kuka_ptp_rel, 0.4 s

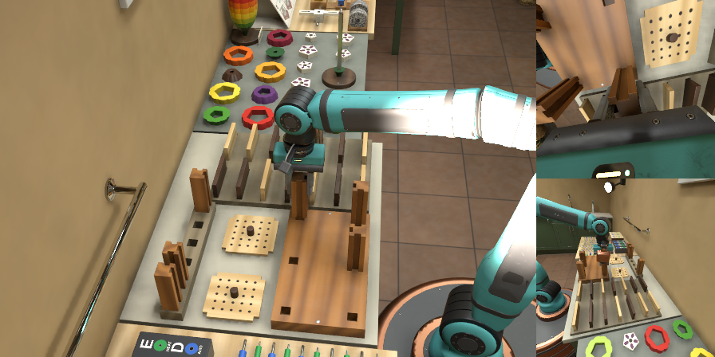R joints 39 -14 117 0 77 75, 405 -281 927, 0 0 -100, 91 -41 0, 36. Camera 723 760 1928, -17 -73 -66, -96 27 -5

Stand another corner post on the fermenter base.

PTP_REL {A1 -0.03, A2 0.13, A3 1.24, A4 0.00, A5 -1.37, A6 0.04}
GRIP(0.5)
